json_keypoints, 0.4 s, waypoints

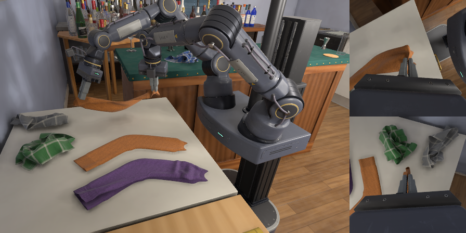R 673 -189 925, 42 14 -90, 31 -95 0, 3. L 382 -179 925, -11 -18 -98, -83 56 0, 3. Base. Camera 685 681 1301, -37 -79 -49, -91 40 4
{"right": {"points": [623.2, -205.7, 1032.8, 669.8, -178.3, 925.0, 677.0, -200.4, 925.0]}, "left": {"points": [395.7, -157.1, 1042.3, 372.4, -172.2, 925.0, 391.6, -185.0, 925.1]}, "base": [0.0, 0.0, 0.000]}

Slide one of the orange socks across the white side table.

{"right": {"points": [629.7, -139.6, 1035.5, 676.0, -111.6, 927.7, 683.6, -134.9, 927.7]}, "left": {"points": [402.3, -91.2, 1044.8, 380.0, -106.8, 927.5, 396.6, -117.9, 927.6]}}
